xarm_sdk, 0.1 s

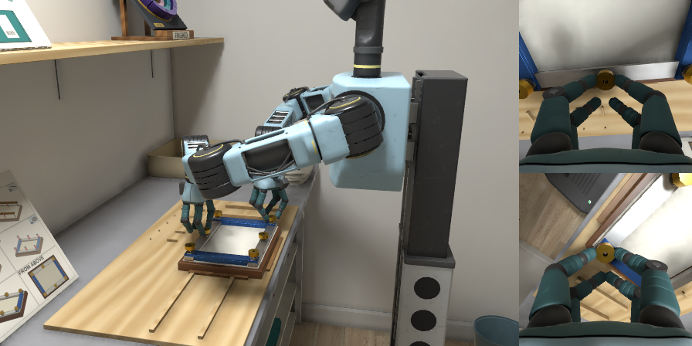R 303 -133 893, 0 0 -100, 73 69 0, 20, tips 19 -18 130, 19 18 131, -19 6 126, -19 -6 126. L 469 -7 887, 0 0 -100, 10 99 0, 20, tips 19 18 130, 19 -18 131, -19 -14 129, -19 13 129. Base. Camera 56 1143 1403, 20 -94 -29, -98 -21 0
right.set_servo_cartesian([303.3, -133.1, 892.8, 179.9, -0.1, 133.4])
right.set_gripper_position(154)
right.move_thumb(18.8, -18.4, 130.4)
right.move_index(18.6, 18.0, 130.7)
right.move_middle(-18.6, 5.5, 125.8)
right.move_ring(-18.6, -5.8, 125.9)
left.set_servo_cartesian([469.1, -6.8, 886.8, 180.0, -0.2, 174.3])
left.set_gripper_position(155)
left.move_thumb(18.8, 18.1, 130.3)
left.move_index(18.6, -18.5, 130.6)
left.move_middle(-18.6, -14.0, 129.2)
left.move_ring(-18.6, 12.9, 128.9)
base.move(0.0, 0.0, 0.0)

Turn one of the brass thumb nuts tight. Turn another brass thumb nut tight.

right.set_servo_cartesian([293.2, -137.7, 893.1, 179.9, -0.1, 98.1])
right.set_gripper_position(41)
right.move_thumb(18.8, -7.4, 125.9)
right.move_index(18.6, 0.1, 123.3)
right.move_middle(-18.6, 3.5, 124.3)
right.move_ring(-18.6, -3.3, 124.4)
left.set_servo_cartesian([465.8, -15.3, 887.3, 180.0, -0.3, 145.7])
left.set_gripper_position(34)
left.move_thumb(18.8, 4.7, 124.8)
left.move_index(18.6, 3.3, 121.0)
left.move_middle(-18.6, 1.9, 121.4)
left.move_ring(-18.6, -3.2, 121.1)
base.move(0.0, -0.1, 0.0)
